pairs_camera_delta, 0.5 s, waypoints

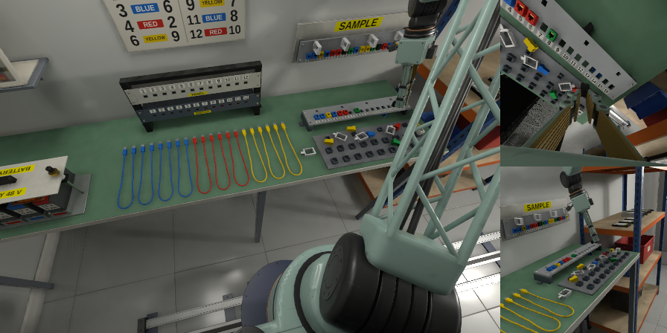R 621 -269 911, 19 75 63, 70 -56 44, 15. Base. Camera 1579, 0 -55 -84

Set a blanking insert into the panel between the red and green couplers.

position x=-12 y=-50 z=+4 rotation rx=+4.6 ry=-21.2 rz=-18.7 grip=-15 | base forward=+0 left=+0 turn_left=+0.0
